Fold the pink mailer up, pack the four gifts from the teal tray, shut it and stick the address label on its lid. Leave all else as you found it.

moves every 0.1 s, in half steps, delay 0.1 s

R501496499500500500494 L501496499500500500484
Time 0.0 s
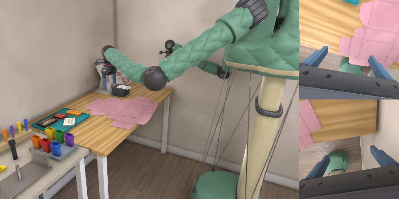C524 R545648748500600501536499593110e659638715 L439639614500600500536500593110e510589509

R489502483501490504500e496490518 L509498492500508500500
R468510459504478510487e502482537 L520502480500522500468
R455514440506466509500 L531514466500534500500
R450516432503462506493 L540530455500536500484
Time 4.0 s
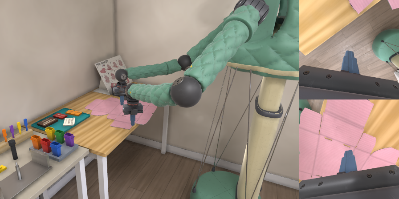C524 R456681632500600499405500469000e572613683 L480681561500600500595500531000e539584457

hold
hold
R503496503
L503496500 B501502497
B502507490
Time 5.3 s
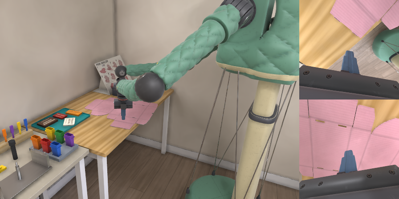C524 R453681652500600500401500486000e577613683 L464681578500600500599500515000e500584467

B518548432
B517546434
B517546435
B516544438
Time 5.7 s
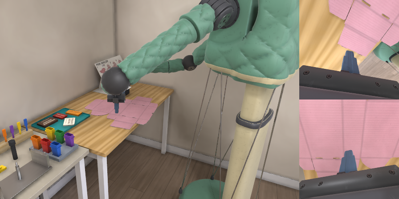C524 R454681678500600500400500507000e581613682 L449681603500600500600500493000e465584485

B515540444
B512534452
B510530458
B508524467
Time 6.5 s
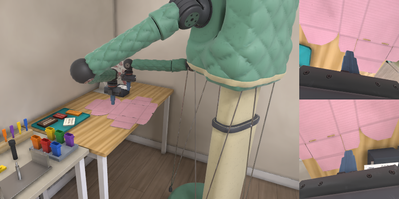C524 R462681705500600499405500530000e587613680 L440681633500600500595500470000e428584514

hold
hold
hold
R505520520 L492520469
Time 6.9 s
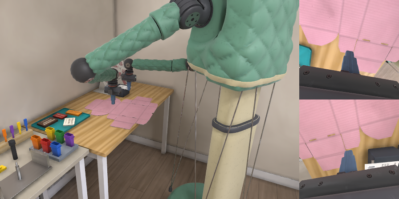C524 R463681705500600499405500530000e587613679 L440681634500600500595500470000e427584515

R512542541500498500500 L486542438500498500500
R518554553 L482554419
R514552545501496501500 L487554429500498500500
R512572530 L491572450
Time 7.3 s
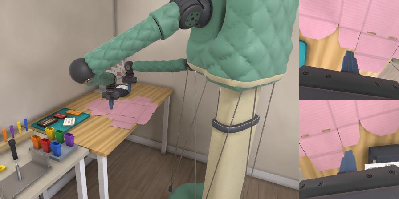C524 R464687711500600499404500529000e585612680 L438687626500600500596500471000e428582508

R506584509 L500584483
R504572499 L503572497
R501544499 L501544501
R504516499 L503516500
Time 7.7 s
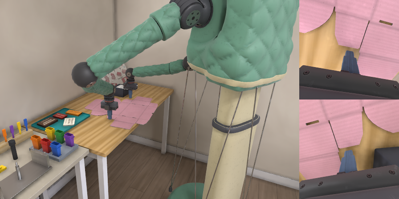C524 R465704716500600499404500528000e580611676 L436704618501600500596499471000e431587507

R504506499
hold
L504508499
R503506497
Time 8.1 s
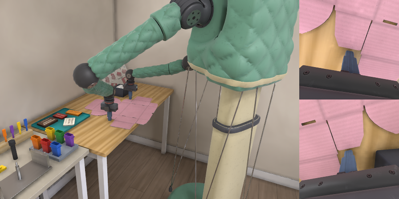C524 R465705716500600500404500528000e579611675 L436705618500600500596500472000e432588508

R503502492 L506504503
R502500487 L507500507
R500498480 L508500511
R500498480 L508500514
R500500489 L507500510
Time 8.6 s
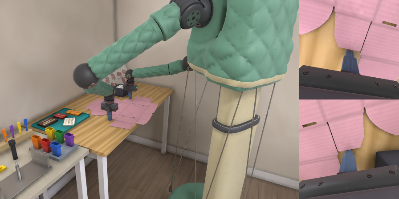C524 R465705715500600501404500528000e580612675 L436705618500600500596500472000e432588508

R503498492 L507500507
R516498487499502499500 L513500504503502500500
R531498481499506499500 L520500500503504500500
R546498469499508501500 L527500490501508499500
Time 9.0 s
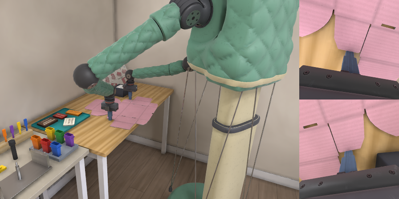C524 R465705714500600501404500528000e581613675 L437705619500600499596500471000e432589509

R553498457499508501500 L531500478501510499500
R551498444497508500500 L530500468501510499500
R544498437497508500500 L524500459501510499500
R532498435497508500500 L515500458501508499500
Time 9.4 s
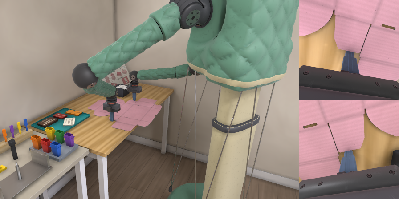C524 R474705709500600502406500534000e595620675 L440705616499600500594500467000e432587505

R526498435497508500500 L509500458501508499500
R520498435496506501500 L508500456501508499500
R518498435496506501500 L508500456501508499500
R513498442 L505500462
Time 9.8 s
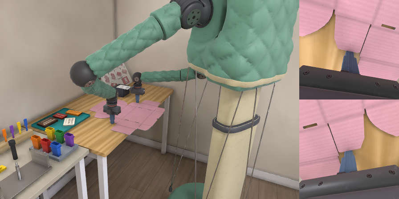C524 R481705698501600502408500539000e604626672 L442705607500600500592500462000e431583499

R508498453497502500500 L505500470500504500500
R503500472497502500500 L506500486
hold
hold
